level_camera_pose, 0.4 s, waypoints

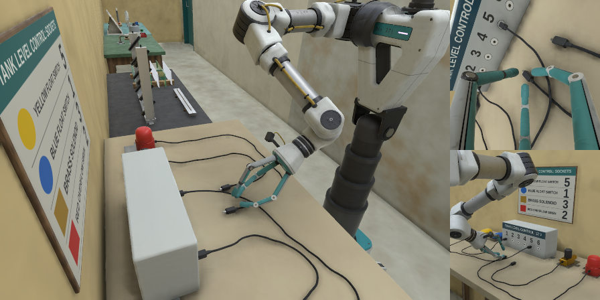R 51 494 545, -77 57 -29, 54 82 20, 27, tips 0 -20 199, 17 10 200, -17 10 200. Base. Camera 535, 1 53 85, 100 -3 0
R513623386423557471554582520027t500500500i500500500m500500500 B500500500

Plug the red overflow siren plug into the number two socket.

R509628383423557471554582520019t500502500i497498499m504498499 B500499500
